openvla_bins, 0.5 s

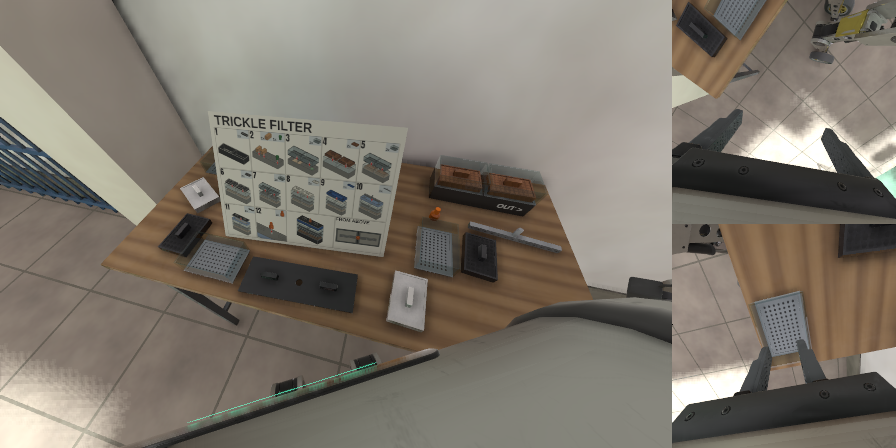R 442 188 353, 0 58 81, 24 -79 57, 36. L -433 102 209, 0 59 81, 26 78 -56, 110. Base. Head -15 54. Camera 511, 0 -59 -81

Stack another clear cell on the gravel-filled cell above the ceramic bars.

129 152 162 128 128 128 252 128 128 128 128 128 128 255 128 128 128 128 128
